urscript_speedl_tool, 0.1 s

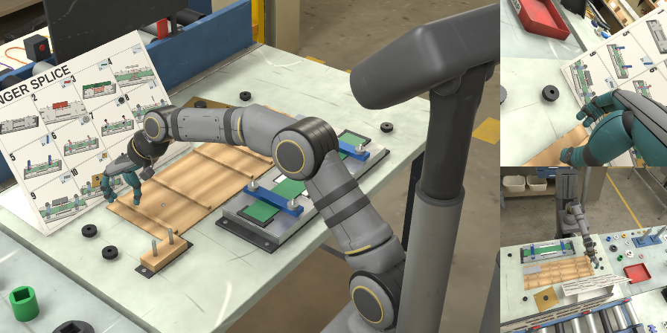R -280 898 1157, 1 100 0, -95 1 31, 41, tips 13 12 105, 20 66 105, 5 66 106. Base. Camera 953, -1 58 81, 100 2 0

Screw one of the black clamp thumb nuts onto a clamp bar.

speedl(in_tool([0.081, 0.105, 0.039, 0.00, 0.04, -0.30]), a=5)
rq_move(125)
set_thumb([0.000, 0.000, 0.000])
set_index([0.000, 0.000, 0.000])
set_middle([0.000, 0.000, 0.000])
set_base([0.000, 0.000, 0.00])
